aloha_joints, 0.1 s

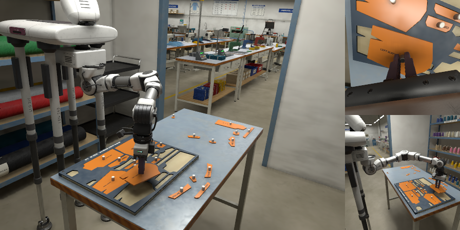R joints -10 102 100 74 74 85 -93, 785 -278 79, -2 0 -100, -50 86 1, 11. Torso joints 597. Base. Camera 1305 -954 622, -48 81 -35, 85 53 6
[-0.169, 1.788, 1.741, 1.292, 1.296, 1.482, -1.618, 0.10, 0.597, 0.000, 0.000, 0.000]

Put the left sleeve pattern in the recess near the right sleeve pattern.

[-0.126, 1.785, 1.752, 1.244, 1.298, 1.477, -1.697, 0.00, 0.597, 0.000, 0.000, 0.000]
